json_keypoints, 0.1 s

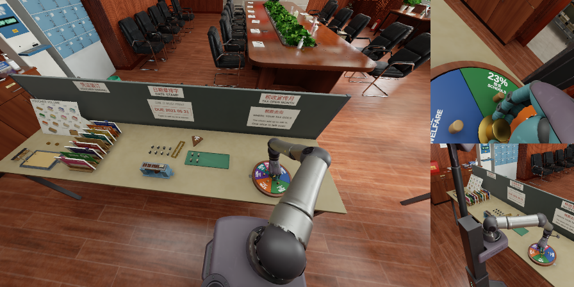R 519 -169 852, 0 -1 -100, -97 -25 0, 24, tips 15 26 124, 25 64 126, 6 66 124, -10 43 56, -22 42 51. Base. Head 8 51. Camera 20 163 1757, 62 9 -78, 14 -99 0
{"arm": {"points": [519.1, -167.8, 971.5, 540.5, -163.4, 851.5, 498.2, -174.4, 851.6], "thumb": [14.7, 26.1, 124.1], "index": [24.5, 64.2, 125.5], "middle": [6.3, 65.6, 124.4], "ring": [-10.0, 42.8, 56.0], "little": [-22.0, 41.6, 50.7]}, "base": [0.0, 0.0, 0.000], "head": [0.139, 0.890]}

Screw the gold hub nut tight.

{"arm": {"points": [520.9, -168.6, 970.8, 535.1, -173.9, 850.9, 507.9, -163.7, 850.7], "thumb": [18.8, 46.8, 118.0], "index": [22.5, 55.2, 122.5], "middle": [6.1, 57.7, 121.8], "ring": [-10.1, 43.0, 55.9], "little": [-21.6, 41.6, 50.6]}, "head": [0.137, 0.890]}
